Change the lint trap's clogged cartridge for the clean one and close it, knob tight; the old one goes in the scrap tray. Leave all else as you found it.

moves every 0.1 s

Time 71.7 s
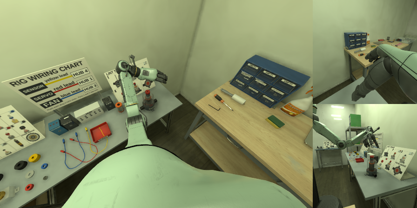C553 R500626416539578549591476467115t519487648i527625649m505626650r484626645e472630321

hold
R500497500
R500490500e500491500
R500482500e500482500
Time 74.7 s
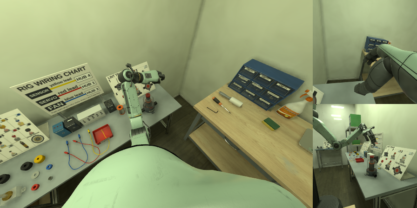C553 R495631414520585549594469516083t520505649i530606650m508608650r487549580e477642308

R495506497495483498500t500502500i500499500m500498500r500499500
R496506498495483498500m500499500
R496506498495482498500r500500501
R496506498494482498500
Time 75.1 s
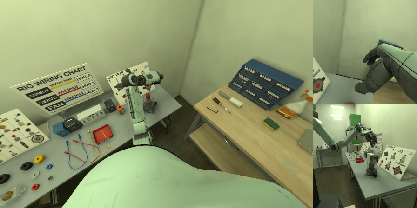C553 R493634413510588546585468543079t520508649i530605650m508605650r487548580e481646303

R496505498494483498500
R495505498495483498500
R495506498495483498500
R496506499494483499500
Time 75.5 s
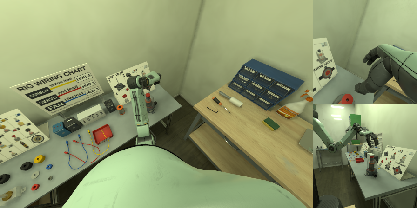C553 R490637412502592540569470566079t520507649i530605650m508606650r487548580e484648300

R496506499494482499500
R495506499494482498500
R495506498495483498500
R495506498495483498500
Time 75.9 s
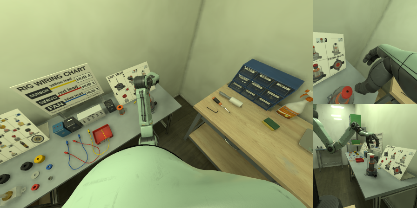C553 R488640411495595531547475584079t520507649i530605650m508606650r487548580e488649300

R495506499494483498500
R495505499494483499500
R495506499494483499500
R495506499494482498500
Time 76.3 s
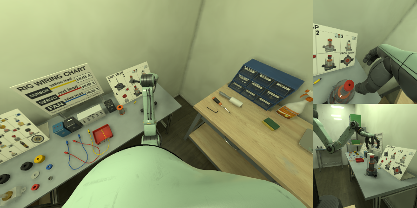C553 R485643410492598520523482596079t520507649i530605650m508606650r487548580e492648302

R495506499494482498500
R494506499494483498500
R495506499495483498500
R495506499495483499500
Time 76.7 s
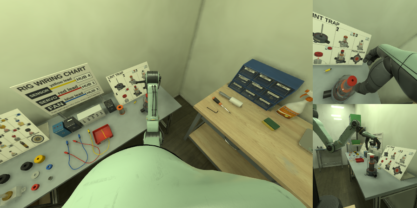C553 R483645409492599509495490599079t520507649i530605650m508606650r487548580e494645306

R496507500494483499500
R496509500495484497500
R494516499497487494500
R494519498499492493500
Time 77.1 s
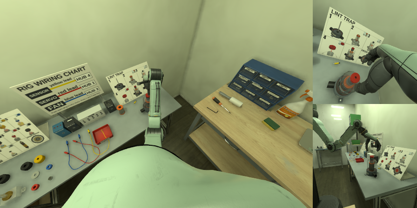C553 R481649408495600501474498596079t520507649i530605650m508606650r487548580e495643310

R496511498500497496500
hold
R501499500500500500500
R501500500
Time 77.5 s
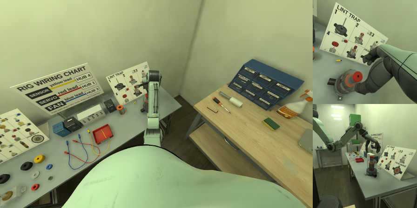C553 R480653408500600500469500595079t520507649i530605650m508606650r487548580e495643309

R500504500t500503500i500498500m500497500
R500512499500499500500t500506500i500494500m500494500
R501518498500498500500t500510500i500491500m500491500
R502519498500498500500t500511500i500490500m500489500
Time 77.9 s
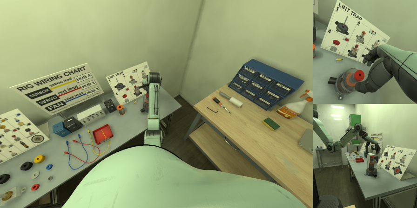C553 R481658408500600500467500594068t520512649i530600650m508600650r487548580e495645307

R502517499500498500500t500511500i500489500m500489500
R501515499500498500500t500510500i500489500m500489500
R500511500t500509500i500489500m500489500
R500506500t500509500i500489500m500489500
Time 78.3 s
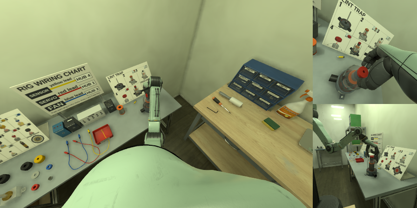C553 R481664407500600500465500594045t520524649i530587650m508588650r487548580e495646304

Rt500509500i500494500m500495500
Rt500503500i500499500m500499500
Rt500502499i500497499m500498499
Rt501512497i499491498m500492498r500500497
Rt502522493i499486496m499487495r500500496
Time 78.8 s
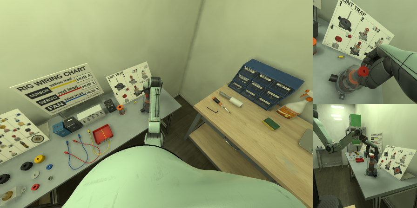C553 R481665407500600500465500594032t520530649i531581650m508581650r487549579e495647304

R500499500500493500500t502526492i498485496m499486495
R500499499500478500500t502527492i498484496m499486495r500500496
R500499500500465500500i498485496
R500499500500460500500m500486495r500500497
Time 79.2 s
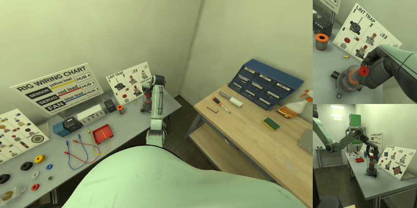C553 R481665407500600500439500579029t520531648i531579650m507580649r487549574e498644309

R501499500500459500500r500501497
R501499500500459500500
R501499500499461500500t501525492i498487496m500487495r500501497
R500499500499463501500
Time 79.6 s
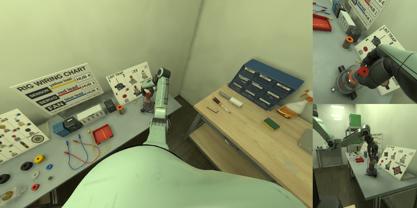C553 R481665407501600500404500530029t521531648i531579650m507580650r487550571e503632321

R500499499500475501500t501524493m500488496r500501497
R500499499500490500500
hold
Rm500487495r499501499
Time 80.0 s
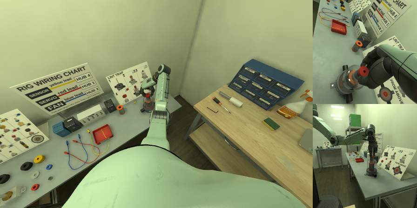C553 R481665407500600500400500507029t520531648i531579650m508580650r487551568e503626327

Rt501520494i498489497m500489496
R497499502t500509498i499496499m500495499r500501500
R493500504t500499500i500501500m499500500r501499501
R490500508m500501500
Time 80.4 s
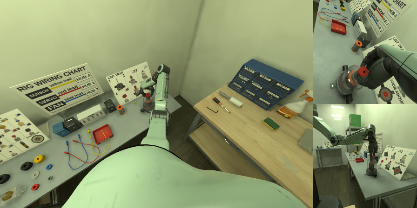C553 R480665408500600500400500507032t521528649i531578650m507579650r486551568e502626328

R487500511i500502500m500503500r500499500
R487501511500502500500t499504499i500502500
R487501510500505500500t499506499i500503500m500503500
R488501507500506500500t501505499i500507500m500506500r500499502
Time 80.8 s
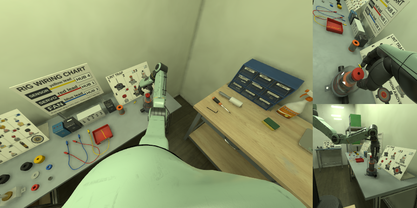C553 R476665412500600500401501511043t518520649i531581650m507582650r487550568e500623330

R488500506501507501500t502502499i500510500m500509500r500499506
R489500504501507501500t504502499m501508500r500498507
R490501502500507500500r500499507
R490501500500507500500t506504500r500500506
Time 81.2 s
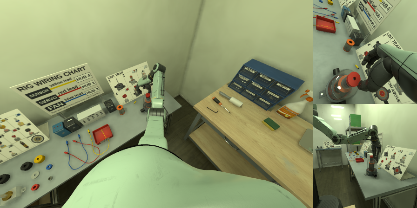C553 R472665415500600500402500520054t516518648i531591650m508591650r487548575e499624329

R490500498500507500500r500500504
R490500496500507500500t508504500
R491500494500507500500t509504501r500500501
R493501492500507500500t511502501
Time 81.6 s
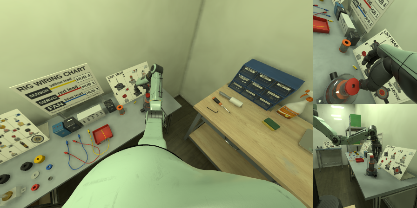C553 R469665414500600500404500529048t515524647i531591650m508591650r487548579e497627326

R496501491500508500500t511498501
R499502491500508501500t509494501
R501502491500508501500t506492501
R503502491499507500500t503490501
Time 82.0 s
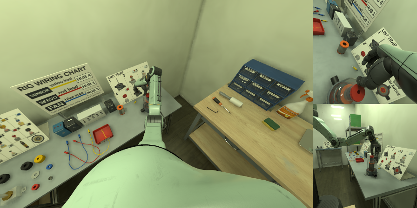C553 R467665412500600500408500539045t525528648i531591650m508591650r487549579e496632322

R504502492500507500500t500488501
R505502493500507500500t498488501
R507502494500507500500t495488501
R509501495500507500500t494490501
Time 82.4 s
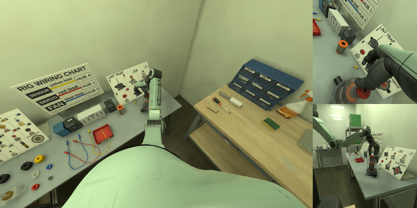C553 R468665409500600500413500549052t527520649i531591650m508591650r487549579e496637318

R510500497500506501500t492492500
R511501499500506501500t492495500
R512501500500507500500t492497499
R512500502500507499500t492499499
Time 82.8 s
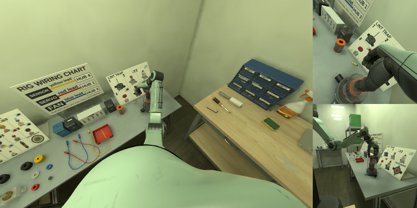C553 R472665407500600500418500557058t523514649i531591650m508591650r487549579e497639314

R511500503500506500500t492501499
R511500505500506500500t493503499
R511500507500506500500t494505500
R509499508500506500500t496506500
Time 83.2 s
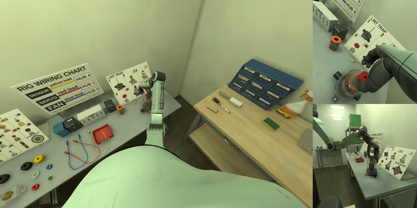C553 R476665409500600500423500564059t518513649i531591650m508591650r487549579e499640314

R508499509500506500500t497507500
R506500510501507500500t499508499
R505500511501507499500t500509499
R503500511500506499500
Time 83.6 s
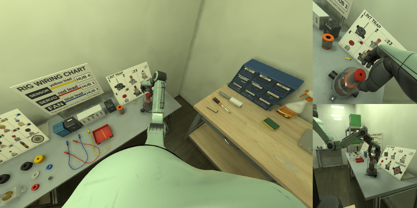C553 R480665413500600500431500572056t516516648i531591650m508591650r487549579e499639315

R500499511500506500500t501508500
R498499511501507500500t502508500
R497499510501507500500t503508500
R496500509500506500500t505507500
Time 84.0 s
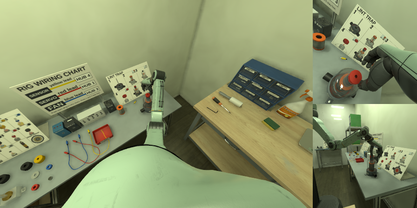C553 R480665417500600500438500579052t515520649i531591650m508591650r487549579e498638316

R494500508500506500500t506506500
R493500507501507500500t506505500
R492499505501507500500t507503500
R491500502500507500500t507502500
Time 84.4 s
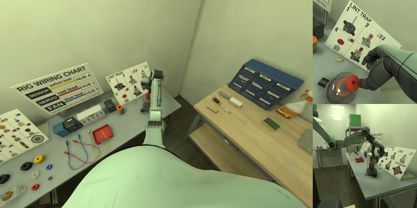C553 R478665420500600500446500584048t516525648i531591650m508591650r487549579e496637317

R490500501500507500500t508500500
R490501499500507500500t508497500
R491501496500507500500t507494501
R493501494500508500500t506492501
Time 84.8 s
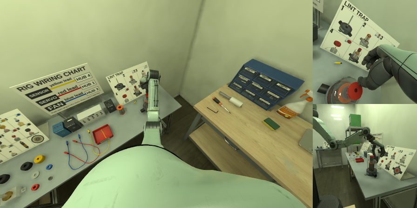C553 R475664421500600500454500589044t521529647i531591650m508591650r487549579e494638316

R495501493500508500500t504489501
R497502492500507500500t503488501
R498502491500507500500t500487501
R500502490500507500500t498487501
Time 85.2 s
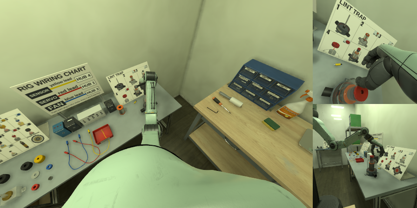C553 R473664418500600500464500593048t526524648i531591650m508591650r487549579e492640313

R502502490500506500500t495488501
R504501491500506500500t494489500
R506501491500507500500t492492500
R508500492500507500500t492495500
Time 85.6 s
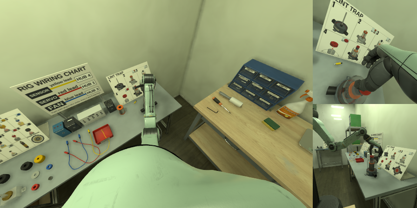C553 R473665415500600500472500596057t525515649i531591650m508591650r487549579e491643309

R508500493500506500500t492498500
R510500494500506499500t493501500
R511500495500506499500t493503499
R512500497500506500500t494505499
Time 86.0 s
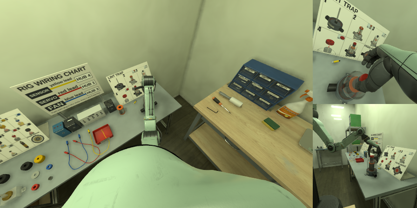C553 R476665412500600500482500598060t520512649i531591650m508591650r487549579e491646306

R512500499500506500500t495506499
R508500500500504500500t496507500
Rt497508500
Rt499508500
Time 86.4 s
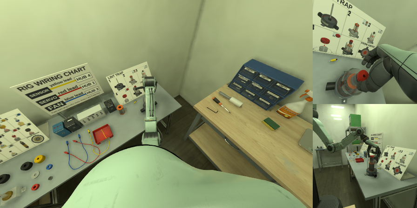C553 R480665411500600500489500599058t517514649i531591650m508591650r487549579e492646305

Rt499509499
R501500502t500509499
R505500503500502500500t500510499
R509499504500505500500t501510499
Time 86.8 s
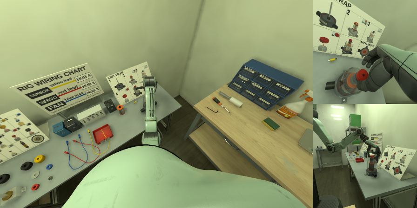C553 R481665411500600500492500600056t517516649i531591650m508591650r487549579e492646305

R510499506500506500500t501510499
R510499507501506500500t501511499
R509499508501506500500
R507499509500507500500t502512499
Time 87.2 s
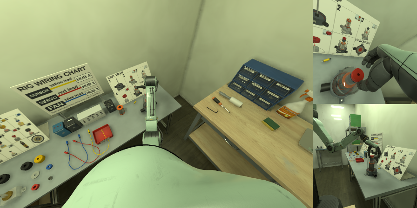C553 R485665413500600500501500600053t516519648i531591650m508591650r487549579e492646306

R506499510500507500500t504511499
R504499510501507500500
R502499510501507499500t506507500
R500499510500507500500t506504500
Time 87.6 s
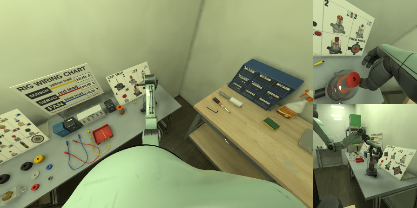C553 R488665417500600500511500599046t517526648i531591650m508591650r487549579e492644308

R498499509500507500500t506502501
R496500508500506500500t506499501
R494500507501506500500t506498501
R493500506501507500500t506496500
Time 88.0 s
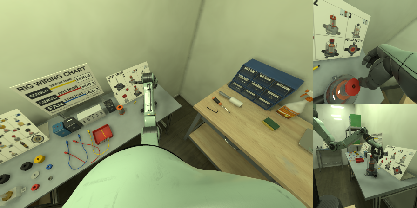C553 R487664420500600500521500598045t518528648i531591650m508591650r487549579e490642311

R492500504500507500500t506494500
R491501503500507499500t506492501
R490501501500507499500t505489501
R490501498500507500500t504488501
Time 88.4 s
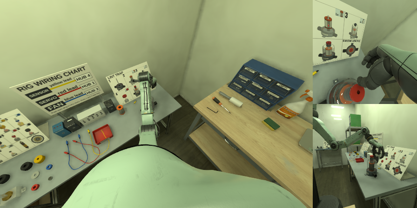C553 R484664422500600500531500595045t523528648i531591650m508591650r487549579e488640313

R491502496500507500500t502487501
R492502494500507500500t500486501
R494502492500507500500t497486501
R496501491500506500500t495488500
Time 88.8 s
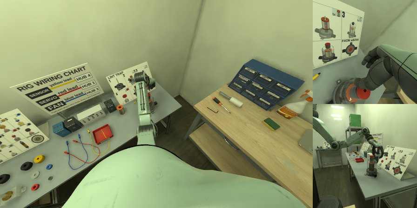C553 R482664420500600500539500592052t527521649i531591650m508591650r487549579e486640312

R497501490500506499500t493490500
R499501490500506499500t492493500
R500500490500506500500t492496500
R501500489500506500500t492499500
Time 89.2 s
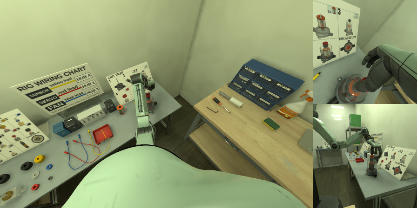C553 R480664417500600500548500588060t523512649i531591650m508591650r487549579e484642310

R503500489500506500500t492502499
R505500490500506500500t493504499
R507500491499506500500t494506499
R508500492499506500500t495507500
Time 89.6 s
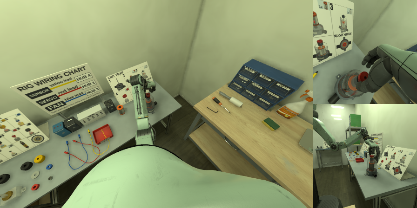C553 R482665412500600500556500583060t518513649i531591650m508591650r487549579e483643308

R510500493500506500500t496508500
R511499494500506500500t498508500
R511499496500507500500t499509499
R511500498500507499500t500509499
